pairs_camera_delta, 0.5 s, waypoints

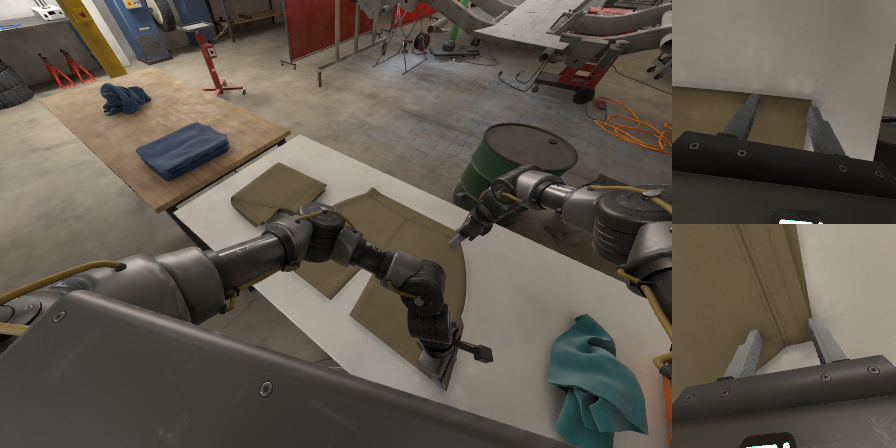R 424 44 785, -13 52 85, 63 -61 47, 60. L 266 353 542, 39 78 49, -63 62 -48, 60. Base. Head 15 52. Camera 665, 0 -61 -79

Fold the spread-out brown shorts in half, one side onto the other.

R: position x=+0 y=+2 z=+3 rotation rx=+0.0 ry=-0.6 rz=-0.1 grip=+1 | L: position x=+0 y=+3 z=+3 rotation rx=+0.0 ry=-0.4 rz=-0.1 | base forward=+0 left=+0 turn_left=+0.0 | head pan=+0.5 tilt=-0.1
